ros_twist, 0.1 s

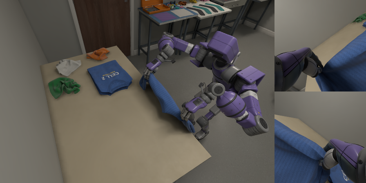R 598 -192 947, 26 2 -97, 96 9 26, 1, tips 10 46 121, 18 60 126, 4 64 127, -12 59 120. L 598 185 953, 26 0 -97, -97 0 -26, 0, tips 11 -49 121, 19 -58 125, 3 -57 126, -12 -51 122. Base. Camera 1092 498 1697, -34 -59 -73, -88 48 2

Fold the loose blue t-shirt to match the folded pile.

right_twist: {linear: {x: 0.000, y: 0.000, z: 0.000}, angular: {x: 0.00, y: 0.00, z: 0.00}}
right_gripper: {position: 0.000}
right_thumb: {thumb_x: 0.000, thumb_y: 0.000, thumb_z: 0.000}
right_index: {index_x: 0.000, index_y: 0.000, index_z: 0.000}
right_middle: {middle_x: 0.000, middle_y: 0.000, middle_z: 0.000}
right_ring: {ring_x: 0.000, ring_y: 0.000, ring_z: 0.000}
left_twist: {linear: {x: 0.000, y: 0.000, z: 0.000}, angular: {x: 0.00, y: 0.00, z: 0.00}}
left_gripper: {position: 0.000}
left_thumb: {thumb_x: 0.000, thumb_y: 0.000, thumb_z: 0.000}
left_index: {index_x: 0.000, index_y: 0.000, index_z: 0.000}
left_middle: {middle_x: 0.000, middle_y: 0.000, middle_z: 0.000}
left_ring: {ring_x: 0.000, ring_y: 0.000, ring_z: 0.000}
cmd_vel: {linear: {x: 0.070, y: 0.012}, angular: {z: 0.00}}
